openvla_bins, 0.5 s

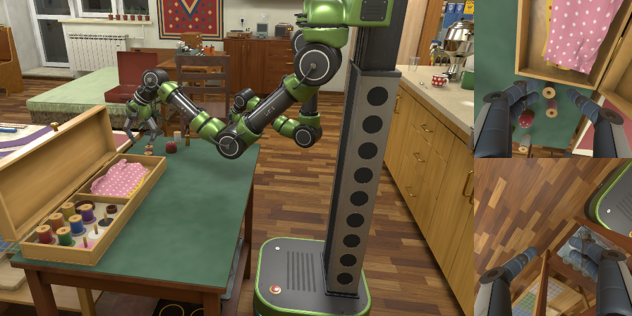R -7 -103 1808, -2 91 42, 56 36 -75, 50, tips 0 -34 146, 12 32 147, -12 33 147. L -352 -67 1321, -1 91 41, -100 -2 2, 42, tips 0 30 146, 12 -28 147, -12 -29 147. Base. Camera 1371, 1 -91 -42

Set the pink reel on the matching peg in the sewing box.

128 128 128 128 128 128 101 128 128 128 128 128 128 128 128 128 126 114 184 128 148 137 85 128 128 128 128 128 128 128 128 128 128 128 128
